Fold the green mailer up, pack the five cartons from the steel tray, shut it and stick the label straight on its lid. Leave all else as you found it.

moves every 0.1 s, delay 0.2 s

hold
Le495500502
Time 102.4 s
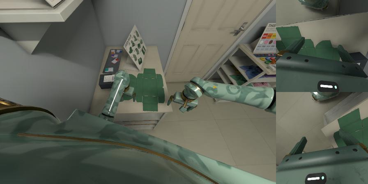C558 R564639309499600500405499532110e617554269 L482649331500600500405501532110e456614266 E519558

Le487501506
Le483501508
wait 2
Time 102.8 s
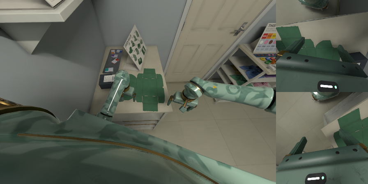C558 R564639309499600499405499532110e617554269 L482649331500600500405500532110e452615268 E519558

hold
hold
B500498502
B500495505
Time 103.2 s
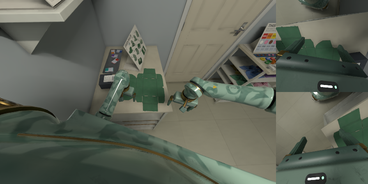C558 R564639309499600499405499532110e617554269 L482649331500600500405500532110e451615268 E519558

B501492508
L501499499 B501488511
B501485514
B501482518
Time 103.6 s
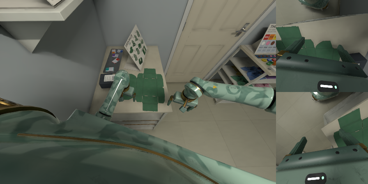C558 R564639309499600499405500532110e616554268 L482649330500600499405501532110e451615269 E519558

R500499499 B501479521
B501476523
B502473526
B502470529
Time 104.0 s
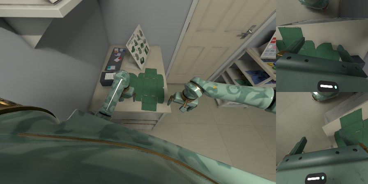C558 R565639309499600499405500532110e616554268 L482649330501600500405501532110e451615269 E519558

B502468532
B503465534
B503462536
B503460539
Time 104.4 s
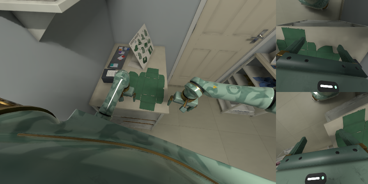C558 R565639309499600499405500532110e617554269 L482649331501600500405501532110e452615268 E519558

B504457542
B504455544
B504453546
B504451547
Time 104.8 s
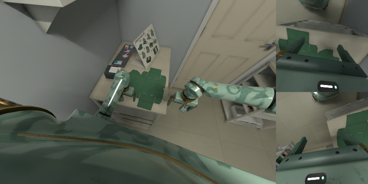C558 R564639309499600499405500532110e617554269 L482649330501600500405501532110e452615268 E519558

B505449549
B505448551
B505446553
B505444554
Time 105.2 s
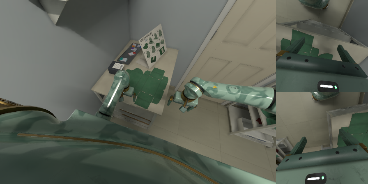C558 R564639309499600499405499532110e617554269 L482649331500600500405501532110e451615268 E519558

B505443555
B506442556
B506441557
B506441558
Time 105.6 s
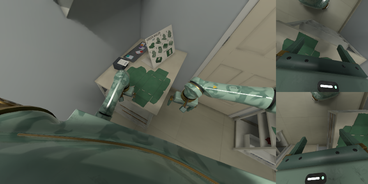C558 R564639309499600500405499532110e617554269 L482649331501600500405501532110e452615269 E519558

B506441559
B506440559
B506439559
B506439559
